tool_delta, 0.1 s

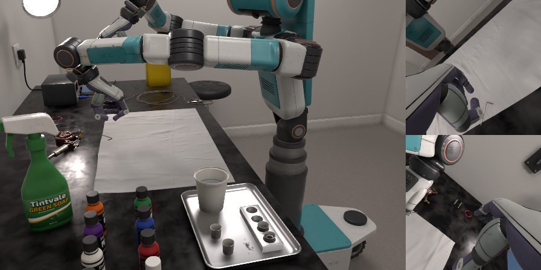R -293 226 1188, 0 100 0, -98 0 -22, 93, tips 15 -10 122, 21 103 119, 4 105 123, -13 105 119, -28 101 98. L -275 375 999, -9 100 -2, -97 -10 -20, 0, tips 18 -34 104, 19 -61 104, 7 -36 87, -9 -32 78, -18 -32 70. Camera 430, 0 39 92, 100 0 0

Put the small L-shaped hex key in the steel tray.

R500500500 L498500520500500500501t500501500i500500500m500500500r500500500l501500500
